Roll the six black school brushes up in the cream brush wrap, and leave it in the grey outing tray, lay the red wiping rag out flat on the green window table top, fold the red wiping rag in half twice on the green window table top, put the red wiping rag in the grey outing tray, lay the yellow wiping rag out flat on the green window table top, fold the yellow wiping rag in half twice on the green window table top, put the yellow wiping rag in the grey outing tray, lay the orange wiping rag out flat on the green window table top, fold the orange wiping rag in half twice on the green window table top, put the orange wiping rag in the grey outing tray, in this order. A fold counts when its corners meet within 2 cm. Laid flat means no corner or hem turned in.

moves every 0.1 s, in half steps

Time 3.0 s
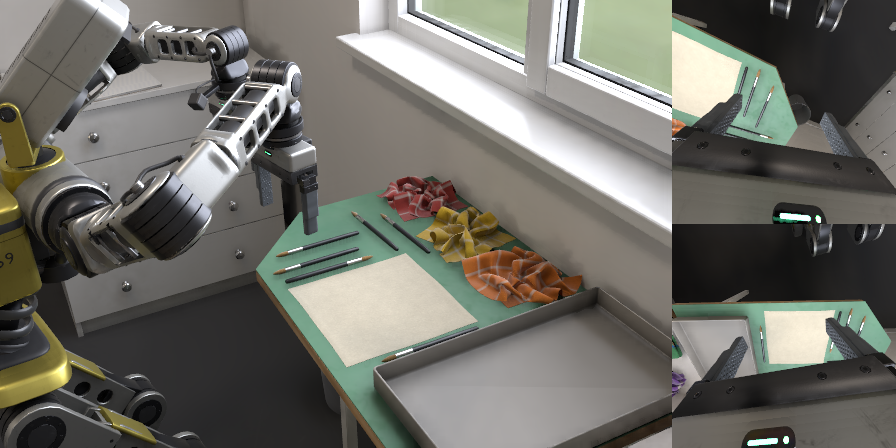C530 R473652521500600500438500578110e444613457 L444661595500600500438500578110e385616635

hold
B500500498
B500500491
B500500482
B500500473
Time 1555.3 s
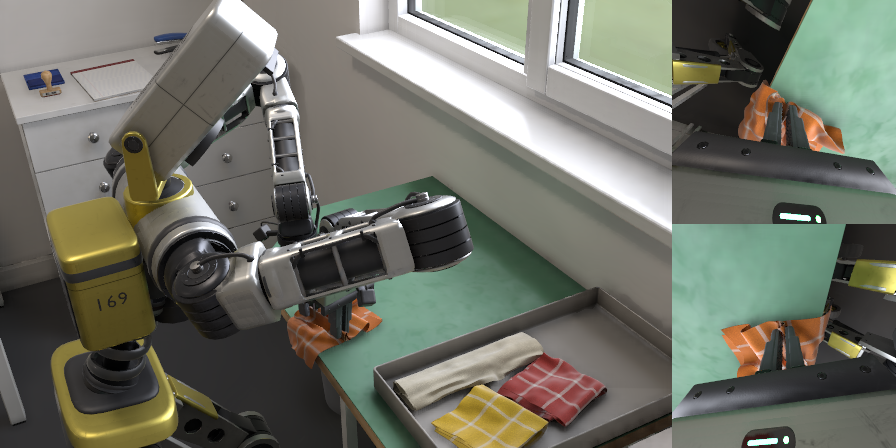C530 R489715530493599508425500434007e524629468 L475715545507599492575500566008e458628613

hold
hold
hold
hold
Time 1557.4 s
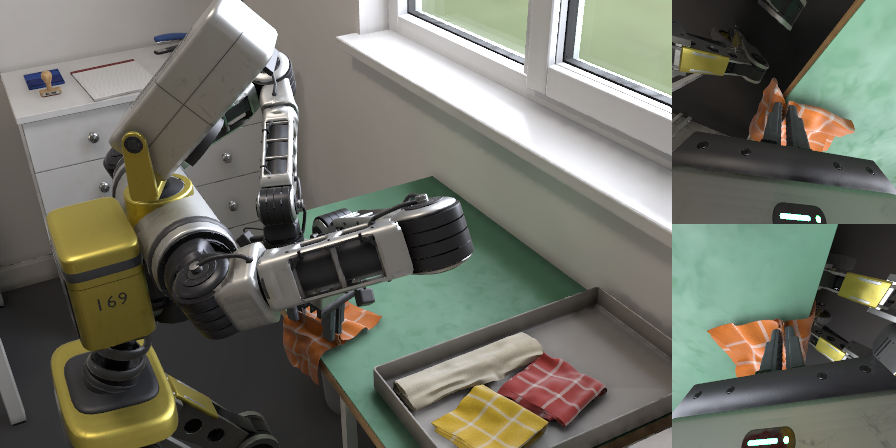C530 R486714526492599507434500425006e523628466 L470713539508599493566500575008e461626608

R492502491500494500500 L489502488500494500500
R494504492500494500500 L491504489500494500500
R494504492500494500500 L491504489
R494506492500494500500 L489506488499496502500
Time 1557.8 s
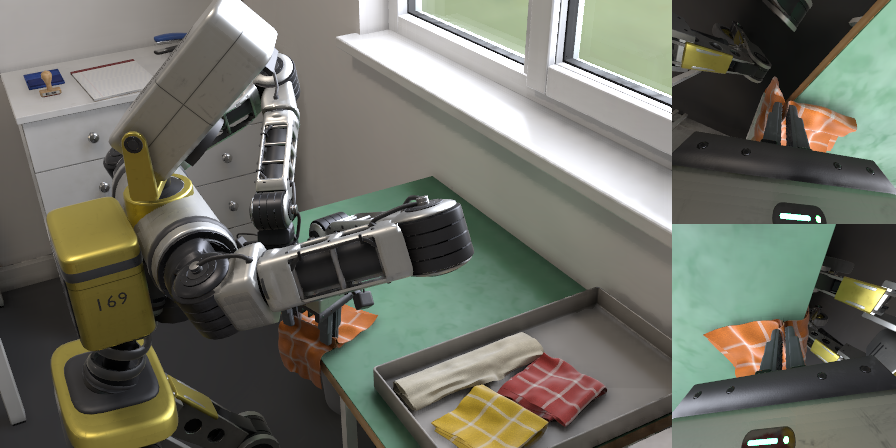C530 R485714524491599507438500422006e524628465 L468714537509599493563500578008e463627605

R494506492 L491506490499494502500
R496504494500498500500 L494504494
hold
hold
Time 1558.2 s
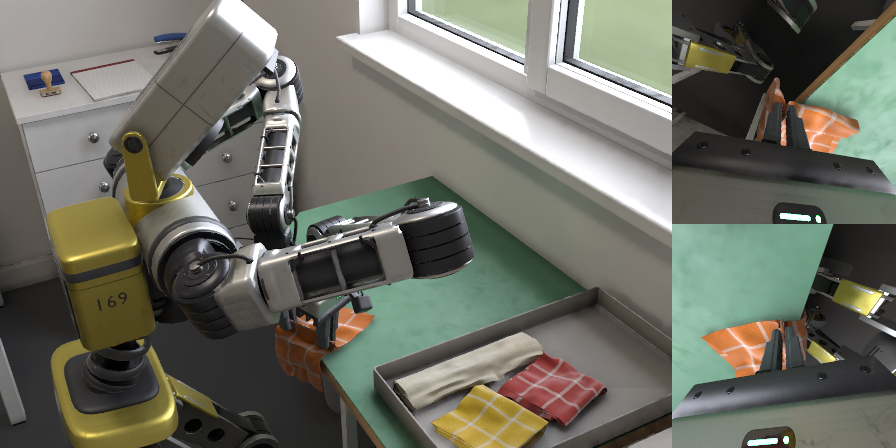C530 R484715523491599507439500421006e524629464 L467715535508599493561500579008e464627603

hold
hold
R503500503 L502500505
R506502506 L508502509
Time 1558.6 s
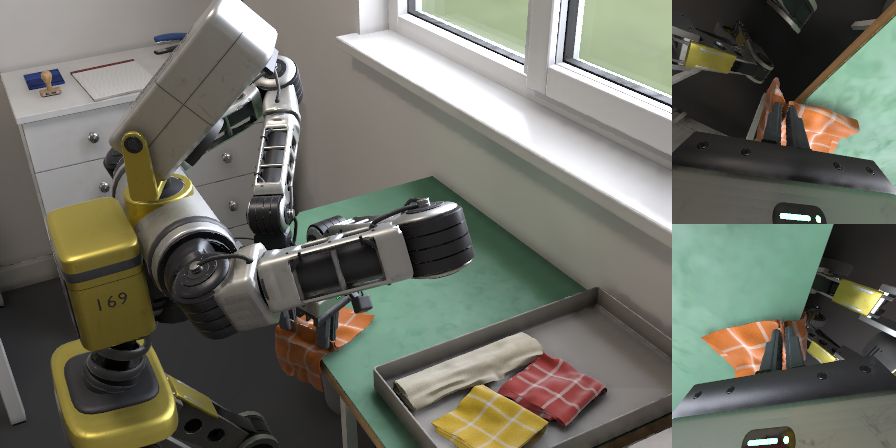C530 R484715523491599507439500421006e524629465 L467715536508599493561501579008e464627604

R508504509498502499500 L509504511500502500500
R509504510500504500500 L509504511
R509502510 L509502511500502500500
R509502510501502498500 L509502511502504501500
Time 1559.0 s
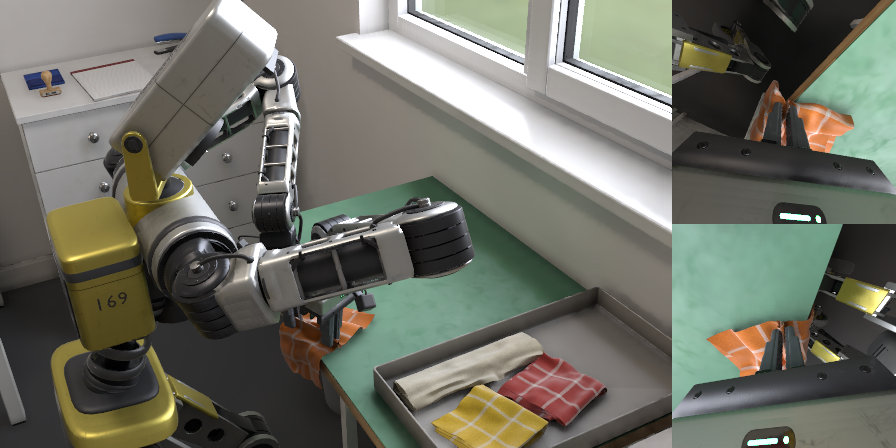C530 R486716525491599507438500422006e524630466 L469715538508599493562501579008e463628606

R511502510 L511502512e495492502
R511502510500504500500 L513502513500502500500e493494508
R511502512 L512502515500502500500
R513502513500504500500 L514502515500504500500
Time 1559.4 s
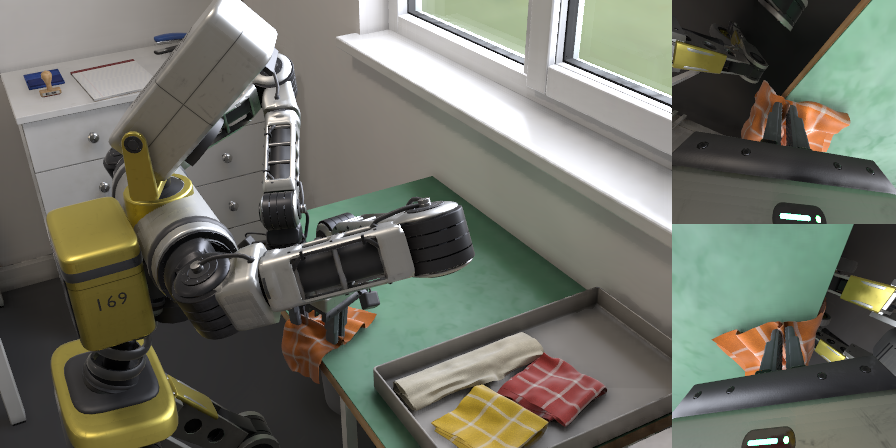C530 R488716527492599507436500423007e524630467 L472716541508599493564500577008e461627608

R514502513500504500500 L516502516500504500500
R516502514500504500500 L515500518500504500500
R518500517500504500500 L517500518500504500500
R518500517501506498500 L519500519500504500500
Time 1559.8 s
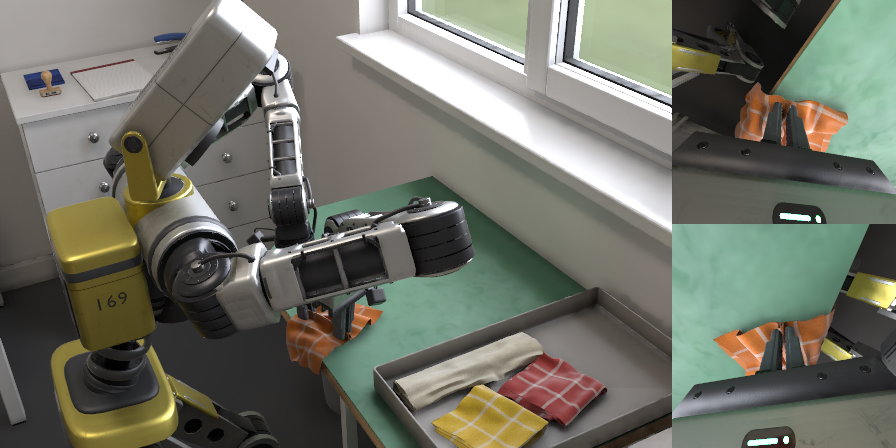C530 R491716530492599507434500425007e524631468 L475716544508599493566500575008e459628611

R518502517 L521502520500506500500
R519502517500504500500 L521502520
R519502517498506499500e500498513 L521500520500504500500
R519502517498506499500e500498513 L521500520502504501500
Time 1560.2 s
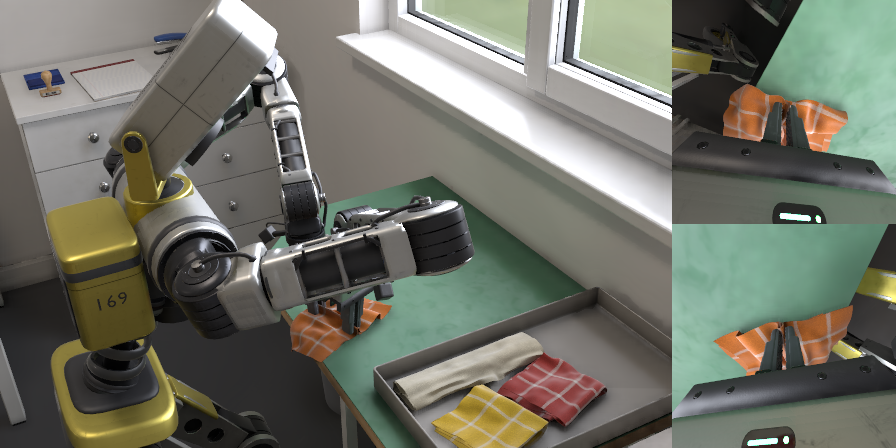C530 R495716534492599507431500427007e524631470 L480716548507599492568501573008e457629614

R519500517500504500500e499498510 L520502522502506501500
R520502515500504500500 L521502520500506500500
R518502515500504500500 L519500519
R518502517500504500500 L519500519500502500500
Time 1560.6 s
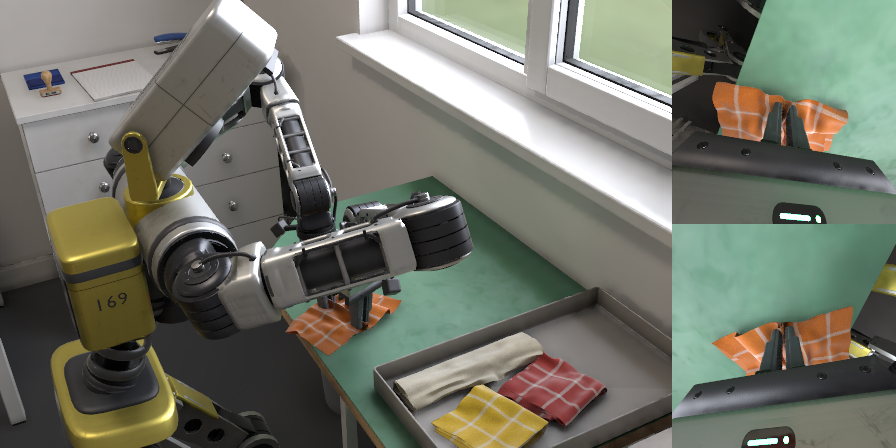C530 R499716538492599507429499429007e524631472 L484716553507599492571501570008e455630617

R518502515501504498500 L519502519500504500500
R518502515501504498500 L518502517
R516502514 L516502516
R516502514500502500500 L518500517503502499500e497496501
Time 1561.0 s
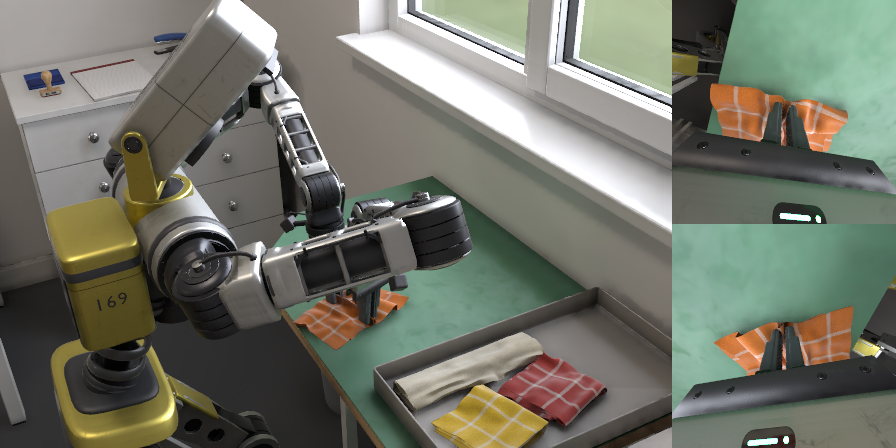C530 R502716541493599508428500431007e524632474 L488716556507599492572501569008e454631619

R516502514500502500500 L518500517e497496501
R517502512500502500500 L516500514500502500500e497500501
R515502511 L514502513499502502500
R515502511500502500500 L514502513500502500500
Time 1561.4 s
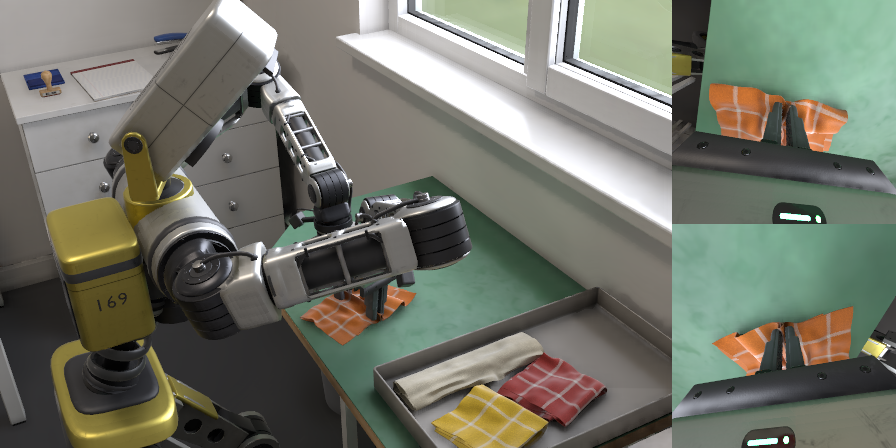C530 R505716544492599508427500432007e525633475 L491716559507599492574500568008e453631619

R515502511 L514502513
R515504511501502498500 L514502513500502500500
R515504511501502498500 L514502513
R515502511 L514500513
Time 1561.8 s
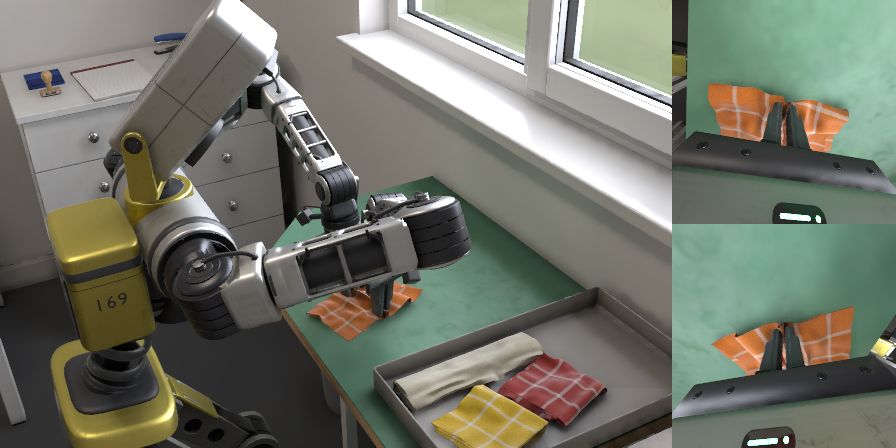C530 R508717546493599508426500433007e525634477 L494717562507599492574500567008e453632620

R515502511500502500500 L515500511
R514504509 L513502511
R509504505 L508502507500502500500
hold
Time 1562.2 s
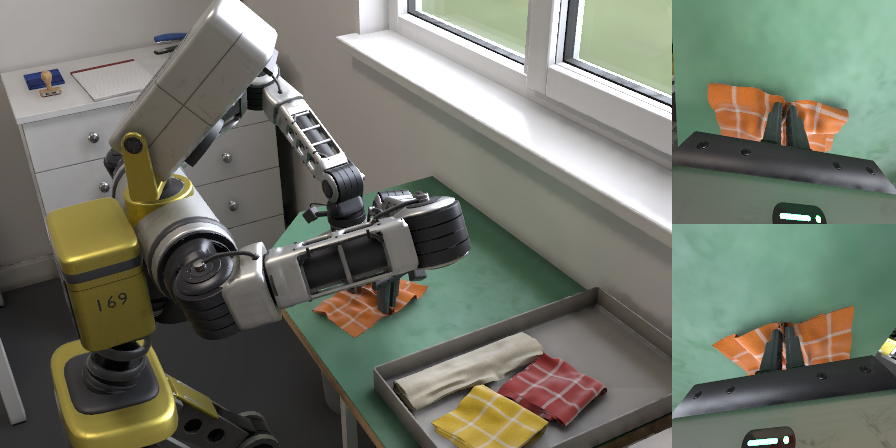C530 R511717548493599508425500434007e525634478 L497717564507599492575500566008e452633620

hold
hold
R502506501 L500504500
R502508501 L500506500
R503510499 L500508500
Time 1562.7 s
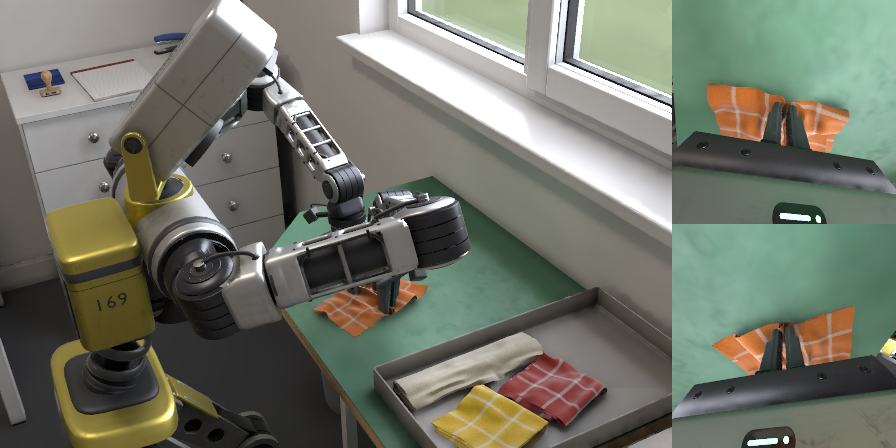C530 R511717548493599508425500434007e525634478 L497717564507599492575500566008e452633620

R501512498498500499507 L500508500502500501506
L499508502
R500508500500500500500
hold
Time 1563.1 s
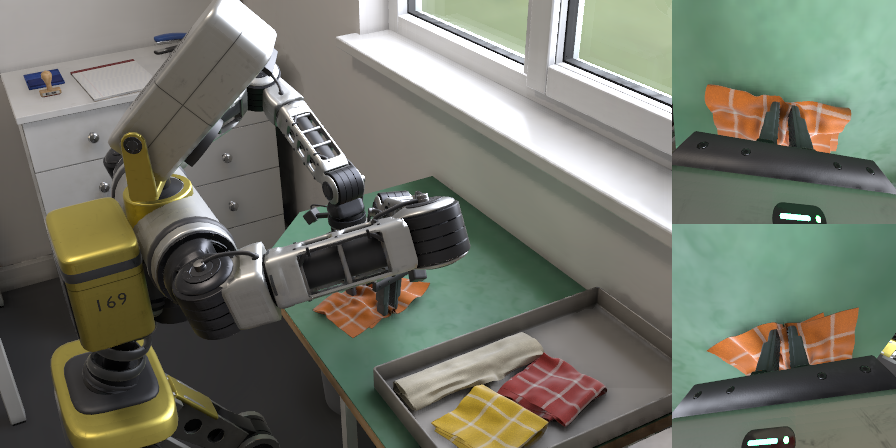C530 R511717548493599508425500434013e525635478 L497718564507599492575500566014e453633620

R501508498500500500508 L500506500500500500507
hold
R501508498500500500507 L500504500500500500507
hold
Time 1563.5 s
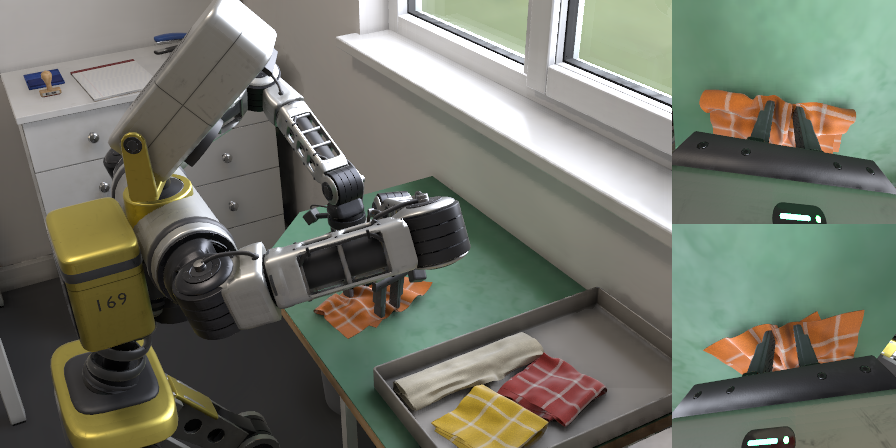C530 R511717548494599508425501433027e525635478 L497718564507599492575500566027e453633620

R500506500499500502508 L500504500499500502508
hold
R500506500499500502507 L500504500500500500507
hold
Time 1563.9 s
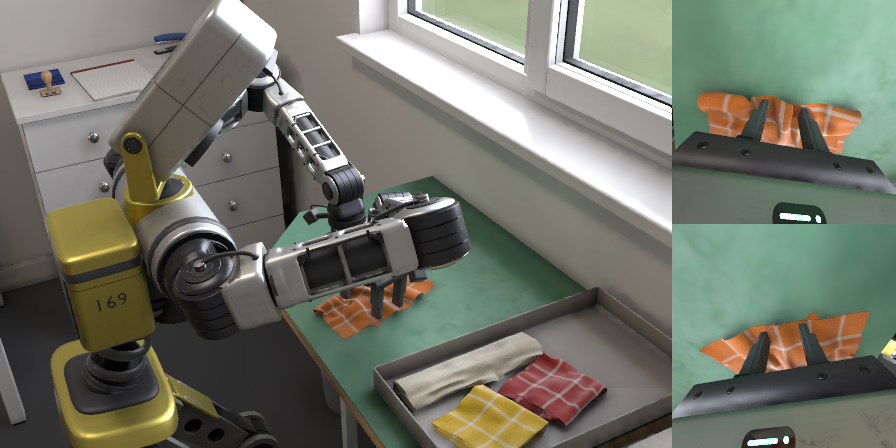C530 R511717548493599508425500434041e525635478 L497718564507599493575500566042e453633620

R500506500500500500507 L500504500500500500506
hold
R501506498498500499504 L500504500499500502505
hold
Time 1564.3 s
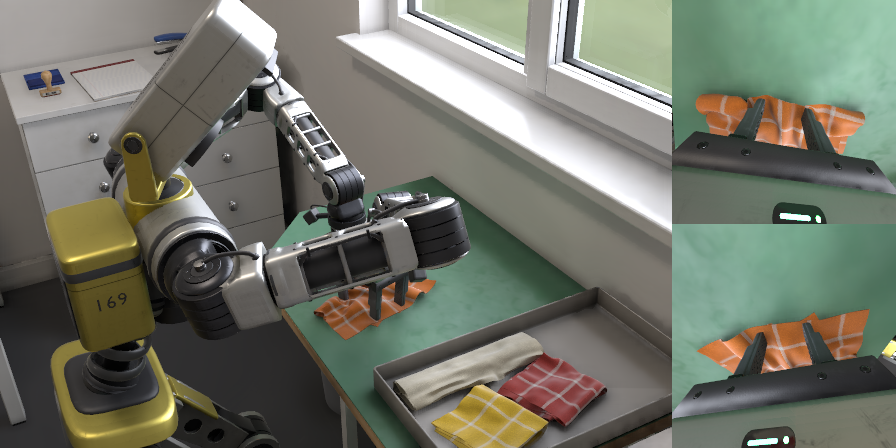C530 R511717548494599508425500434051e525635478 L497718564507599492575500567052e453633620

hold
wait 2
R500502500 L500498500
R500496500 L500492500
R500488500 L503486499
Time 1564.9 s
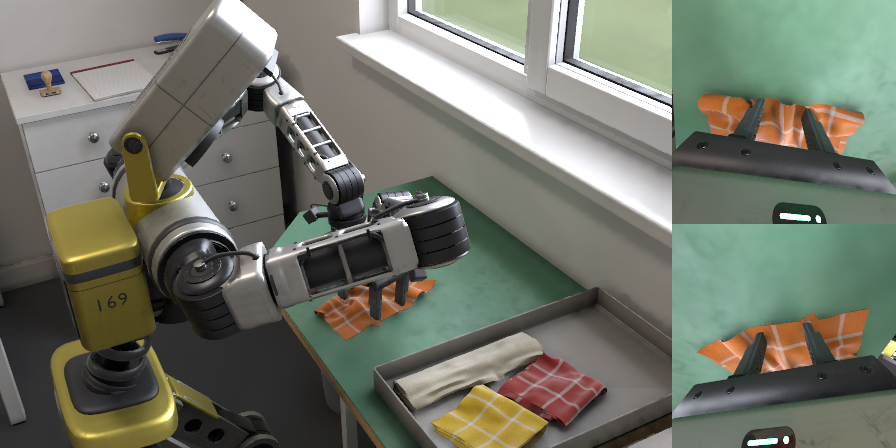C530 R511717548494600507425500434052e525635478 L497717564506600492575500566052e453633620

R498484499 L501484498
R498488499 L500488500
hold
hold
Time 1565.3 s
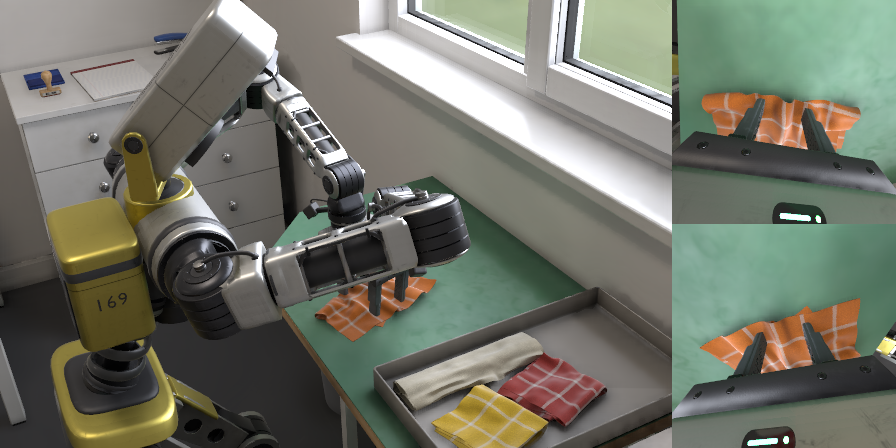C530 R511715548493600507425500434052e524633478 L497715564506599492575500566052e452632621

hold
R504492501 L497494501500500500497
R506484500500500500496 L493486502500500500496
R510482501 L492482499e490484505
R511486504 L491484497e494484500
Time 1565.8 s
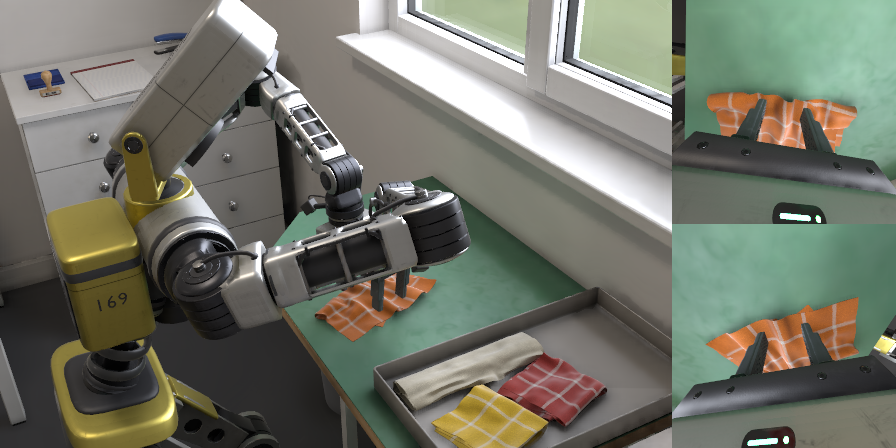C530 R512712548494600507425500434048e524632477 L496712564507599492575500567048e451630621

R516490510500498500500 L486488493e496486499
R521492513498494499496 L480490489502498501495
R528494516498494499500 L476490483
R535496520499494497500 L474492478501498503500
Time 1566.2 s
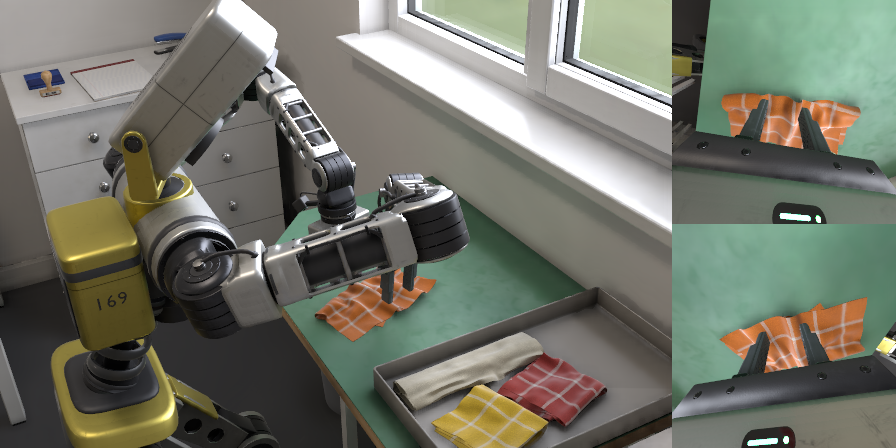C530 R517710551493600506427500431044e524632479 L492710562507600493574500567043e450627621

R540496524499494497500 L471492473501498503500
R540494526499494497497 L470492471503498503496
R538496526499496497500 L474494472
R534498524499496497500 L477496473501498503500
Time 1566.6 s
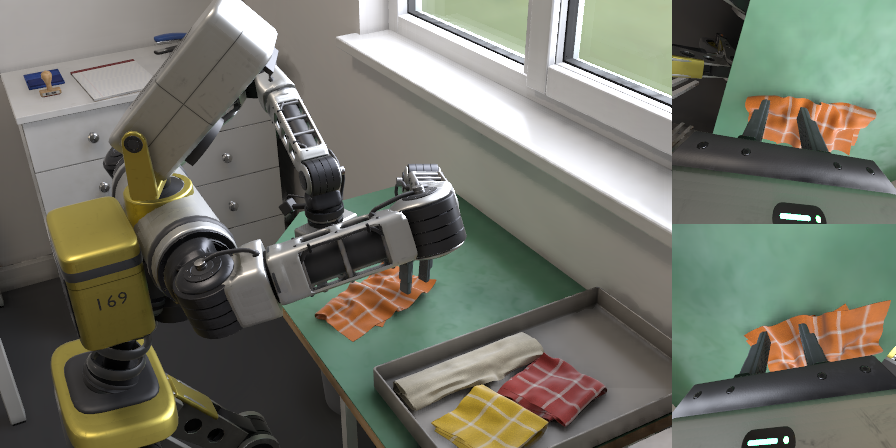C530 R525709556495600505430500429041e524634484 L486708556505600495573500568039e452625618

R527498520497494497500 L485496476501498503500
R520498515497494497500 L491498478501498503497
R513500511499496497500 L500500481
R508502507499496497500 L506502481502500501500
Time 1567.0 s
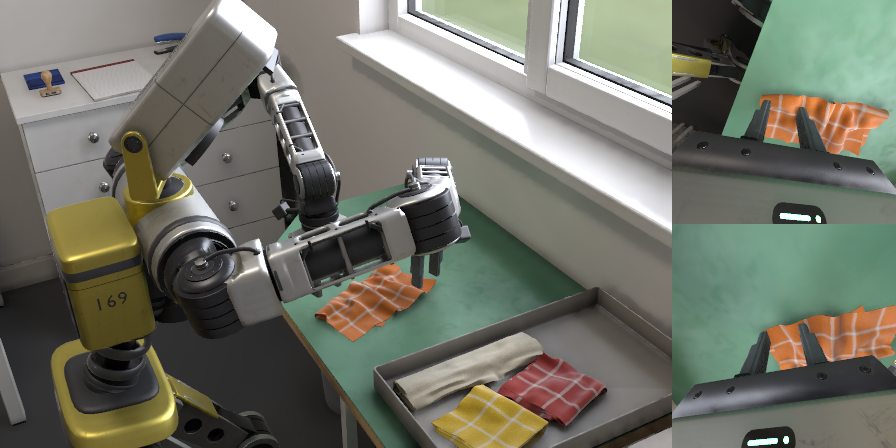C530 R529709560496600503433500426041e523636489 L484708551504600496572500569036e455624614

R504502506 L512502477503500503500e520494471
R502502505499498497500 L515504474
R502504507499498497500 L518506472502498501500
R502506507499496497497 L519508470502498501497
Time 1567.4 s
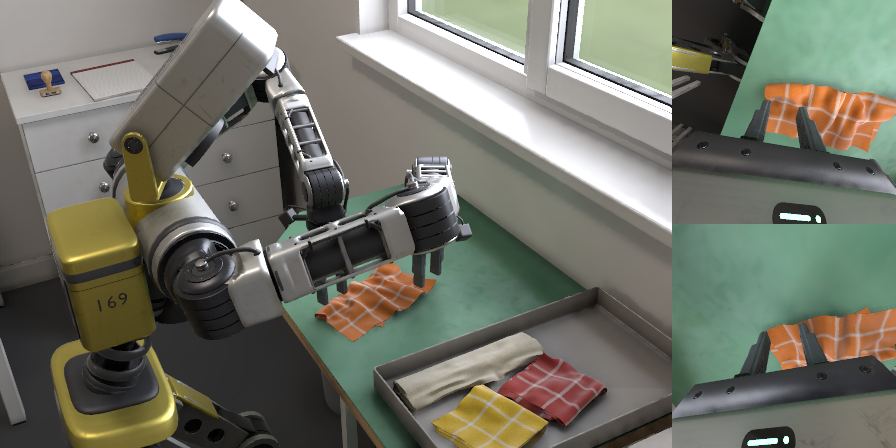C530 R530709561498600502434500425041e522636491 L487709546502600498572500569036e460624608

R501508504498496499500 L521510469
R501508504498496499500 L524512466501500503497
R501510504 L527512465
R501510504499498497500 L529514464
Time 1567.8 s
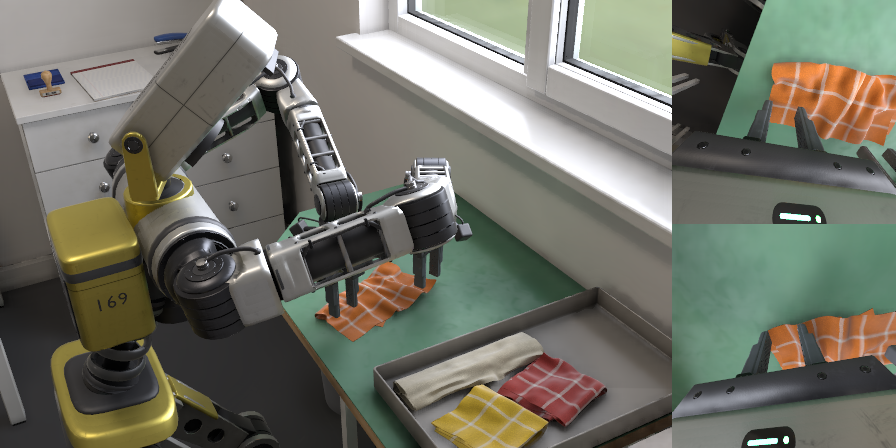C530 R530711562498600501437500423038e522637493 L492711539501600499572500570032e465627601

R501512504499498497500 L534516463502498501500
R499512504499496497500 L533516465
L522510478
hold
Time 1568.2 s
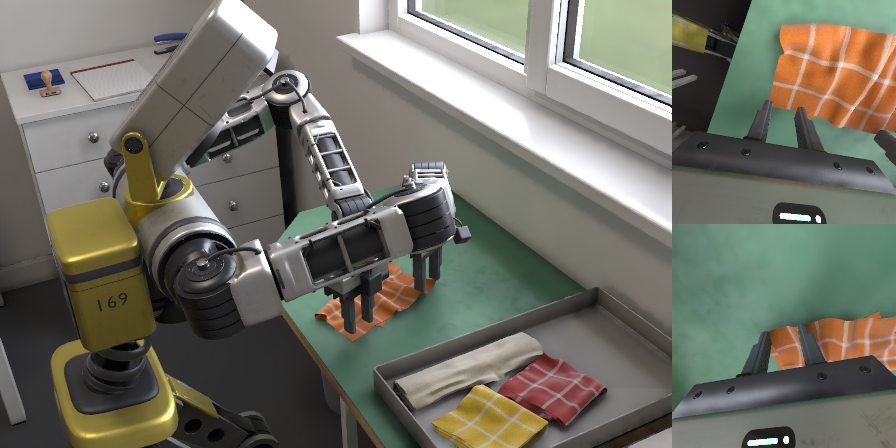C530 R530713563500600500438500421038e521638494 L498714532500600500571500570032e470631593

hold
L500500500
R500502500
R500510500 L500508500e501498496
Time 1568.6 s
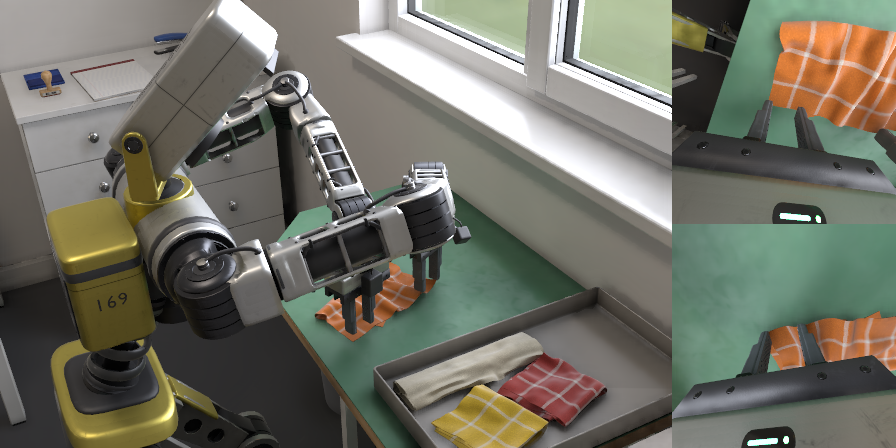C530 R530714563500600500438500421038e521638494 L498714532500600500571500570032e470631593

R499520502 L499516502e502500494
R500522500 L499520502
R500518500 L499518502
R500512500 L498514499
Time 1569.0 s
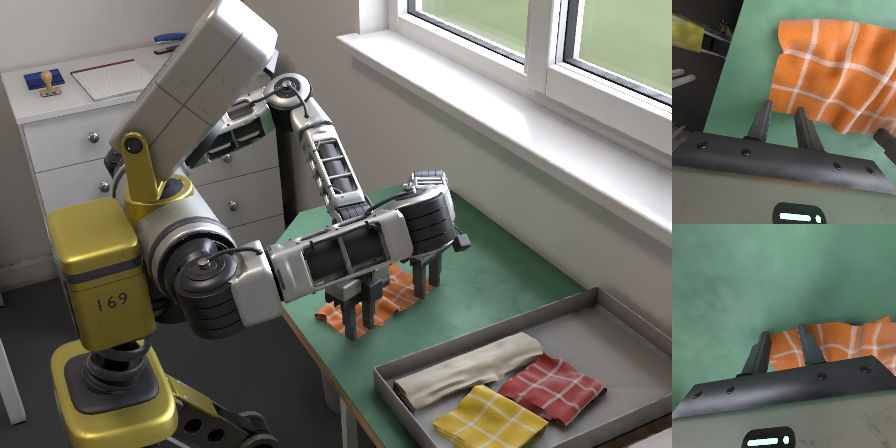C530 R530718563500600500438500421038e521640495 L498718533500600500571500570032e471632592

R500510500 L500510500
R500508500 L500506500
hold
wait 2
R500508500500500500494 L500506500499500502495
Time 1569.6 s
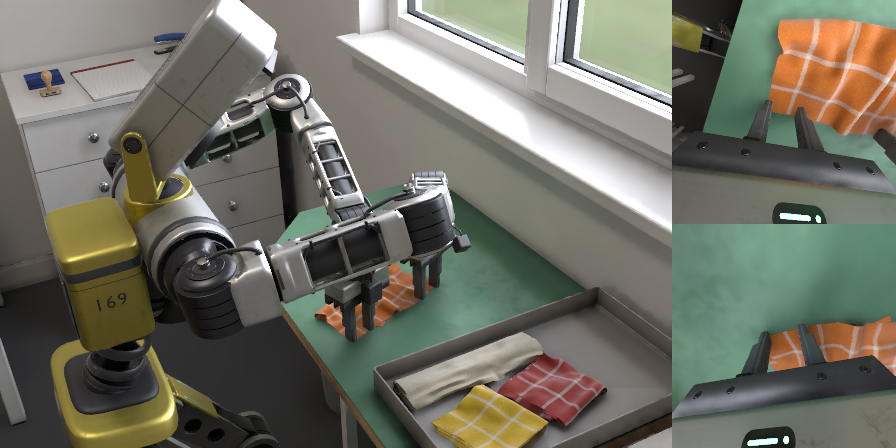C530 R530718563500600500438500421038e521641495 L498718533501600500571500570032e471633592

hold
hold
hold
R500508500501500498495 L498506499500500500496
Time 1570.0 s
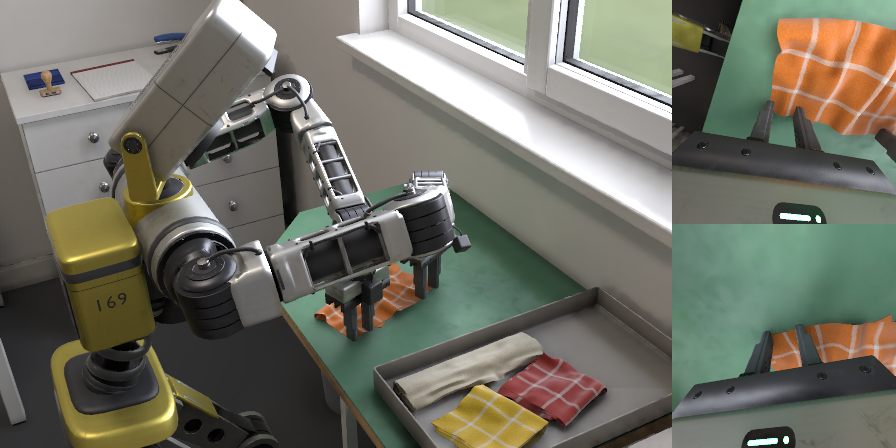C530 R530718563500600500438499422032e521641495 L498718533500600500571500570028e471633592

hold
hold
hold
R500508500500500500494 L500506500499500502496
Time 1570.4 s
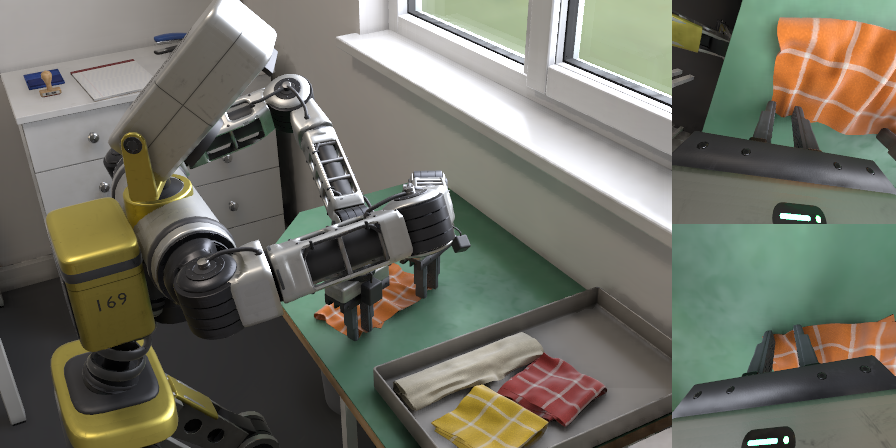C530 R530718563500600500438500422022e521641495 L498718532501600500571499570020e471632592

hold
hold
hold
R500508500500500500495 L497506501499500502496
hold
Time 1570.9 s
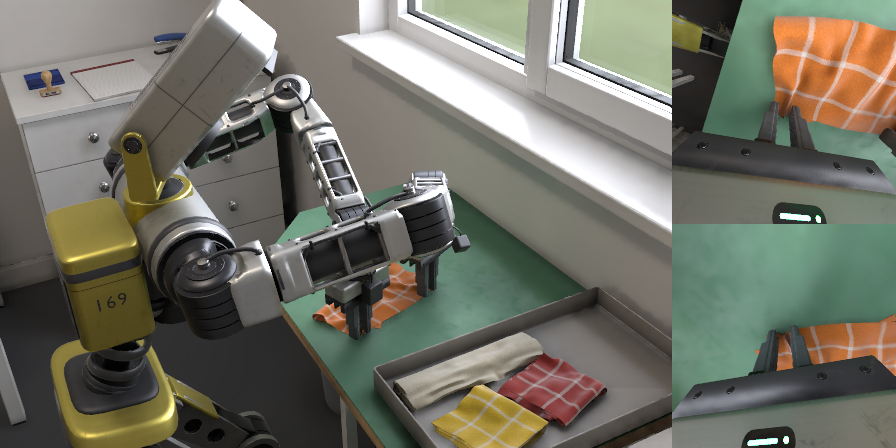C530 R530718563500600500438499422017e521641495 L498718532500600500571499570017e471633592

hold
hold
R501508503501500498494 L498506499499500502495
hold
